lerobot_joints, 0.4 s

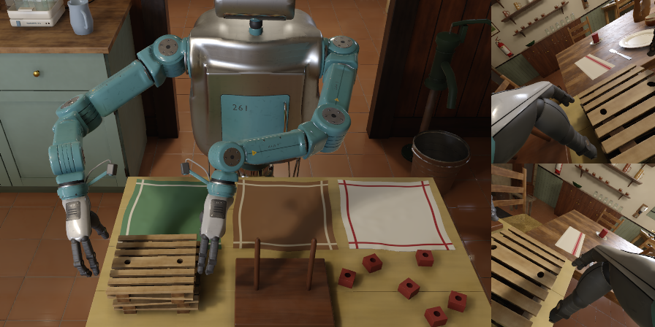R joints 68 54 -42 82 67 -66 24, 636 -357 914, 1 24 -97, 100 -3 0, 93, tips 15 -7 124, 21 99 126, 4 102 125. L joints 92 -7 -79 60 44 -72 79, 629 -122 913, 1 -24 -97, -100 -8 1, 92, tips 15 7 124, 21 -99 126, 4 -101 125. Torso joints 228. Base. Camera 1398 -28 1779, -78 0 -62, 0 100 0
{"right_j1.pos": 67.8, "right_j2.pos": 53.9, "right_j3.pos": -42.4, "right_j4.pos": 82.5, "right_j5.pos": 67.1, "right_j6.pos": -66.3, "right_j7.pos": 23.8, "right_grip.pos": 96, "right_thumb_x.pos": 15.3, "right_thumb_y.pos": -7.4, "right_thumb_z.pos": 124.4, "right_index_x.pos": 21.0, "right_index_y.pos": 99.0, "right_index_z.pos": 126.3, "right_middle_x.pos": 4.1, "right_middle_y.pos": 101.5, "right_middle_z.pos": 125.2, "left_j1.pos": 91.5, "left_j2.pos": -7.4, "left_j3.pos": -79.1, "left_j4.pos": 60.3, "left_j5.pos": 43.7, "left_j6.pos": -72.5, "left_j7.pos": 79.1, "left_grip.pos": 96, "left_thumb_x.pos": 15.2, "left_thumb_y.pos": 7.3, "left_thumb_z.pos": 124.5, "left_index_x.pos": 21.0, "left_index_y.pos": -99.0, "left_index_z.pos": 126.3, "left_middle_x.pos": 4.2, "left_middle_y.pos": -101.3, "left_middle_z.pos": 125.2, "t1.pos": 227.7, "forward.pos": 0.0, "left.pos": 0.0, "turn_left.pos": 0.0}

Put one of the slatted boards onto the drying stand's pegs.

{"right_j1.pos": 66.5, "right_j2.pos": 53.7, "right_j3.pos": -42.6, "right_j4.pos": 82.5, "right_j5.pos": 66.6, "right_j6.pos": -65.0, "right_j7.pos": 23.9, "right_grip.pos": 97, "right_thumb_x.pos": 15.2, "right_thumb_y.pos": -6.9, "right_thumb_z.pos": 124.8, "right_index_x.pos": 21.2, "right_index_y.pos": 102.3, "right_index_z.pos": 125.5, "right_middle_x.pos": 4.1, "right_middle_y.pos": 101.3, "right_middle_z.pos": 125.3, "left_j1.pos": 92.2, "left_j2.pos": -7.4, "left_j3.pos": -82.5, "left_j4.pos": 59.5, "left_j5.pos": 45.4, "left_j6.pos": -70.1, "left_j7.pos": 80.7, "left_grip.pos": 97, "left_thumb_x.pos": 15.2, "left_thumb_y.pos": 6.8, "left_thumb_z.pos": 124.8, "left_index_x.pos": 21.2, "left_index_y.pos": -101.4, "left_index_z.pos": 125.6, "left_middle_x.pos": 4.1, "left_middle_y.pos": -101.1, "left_middle_z.pos": 125.3, "t1.pos": 227.4, "forward.pos": -0.1, "left.pos": 0.0, "turn_left.pos": 0.0}
